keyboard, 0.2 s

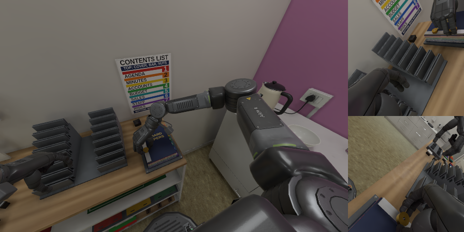R -135 503 310, 0 100 0, -83 0 -57, 20, tips 15 27 124, 23 62 125, 6 62 125, -10 40 63, -21 40 57. L -390 418 156, 0 100 0, -10 0 -99, 62, tips 15 -8 124, 24 -85 125, 6 -85 125, -10 -41 66, -21 -39 60. Base. Camera 580, 1 67 74, 100 -1 0

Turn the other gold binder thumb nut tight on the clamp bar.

R> e1 x16 thumb 0 6 -1 index 0 -4 0 middle 0 -2 0 ring 0 0 -3 little 0 0 -1
